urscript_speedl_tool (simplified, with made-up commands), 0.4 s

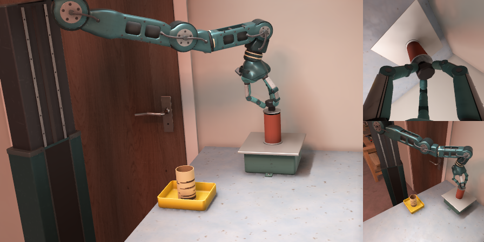R 256 462 1701, 37 93 1, 93 -37 2, 38, tips 0 -22 150, 26 15 153, -25 15 153. Base. Camera 1570, -2 28 96, 100 8 0

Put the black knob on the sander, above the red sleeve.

speedl(in_tool([0.003, 0.001, 0.001, 0.00, -0.48, 1.66]), a=5)
rq_move(216)
set_thumb([0.000, 0.000, 0.000])
set_index([-0.001, 0.003, 0.000])
set_middle([-0.001, 0.002, 0.002])
set_base([0.000, 0.000, 0.002])
